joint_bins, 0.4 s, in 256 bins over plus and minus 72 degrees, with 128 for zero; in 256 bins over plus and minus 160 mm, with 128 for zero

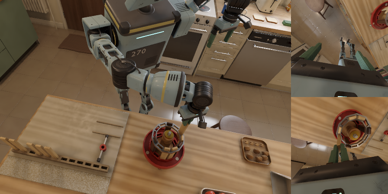R joints 111 8 -93 53 -81 95 56, 583 -67 307, -1 0 -100, -18 -98 0, 9. L joints -2 142 39 108 142 -87 42, 352 251 495, 0 0 -100, 0 -100 0, 110. Torso joints 499. Base. Camera 799 -477 986, -49 36 -79, 50 86 9

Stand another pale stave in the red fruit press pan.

119 129 125 132 124 119 130 0 128 128 128 128 128 128 128 255 128 128 128 128
